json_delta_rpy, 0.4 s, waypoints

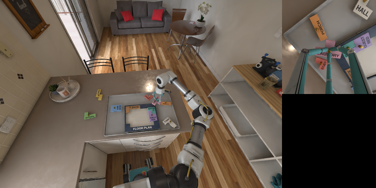R 624 -301 83, 0 0 -100, -39 92 0, 7, tips 0 -9 199, 8 5 199, -10 6 199. Base. Camera 89 -24 959, 59 -12 -80, -20 -98 0

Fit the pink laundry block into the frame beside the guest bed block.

{"arm": {"position": {"x": -37.7, "y": 31.3, "z": 0.0}, "rotation": {"roll": 0.6, "pitch": 0.4, "yaw": 31.7}, "thumb": {"thumb_x": 0.0, "thumb_y": 14.5, "thumb_z": -5.4}, "index": {"index_x": -18.6, "index_y": -11.5, "index_z": -9.1}, "middle": {"middle_x": 18.9, "middle_y": -10.8, "middle_z": -8.3}}}
